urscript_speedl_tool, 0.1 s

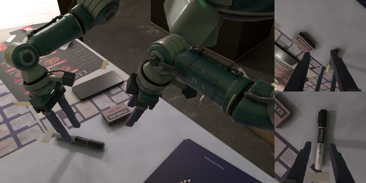R -179 554 487, 33 94 -11, -31 0 -95, 38. L -21 483 479, -32 91 27, -8 26 -96, 42. Camera 594, -1 66 75, 100 1 0

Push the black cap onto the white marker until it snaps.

speedl(in_tool([0.032, -0.003, -0.184, 0.00, 0.00, 0.00]), a=5) # right
rq_move(135) # right
speedl(in_tool([0.000, 0.000, 0.000, 0.00, 0.00, 0.00]), a=5) # left
rq_move(120) # left
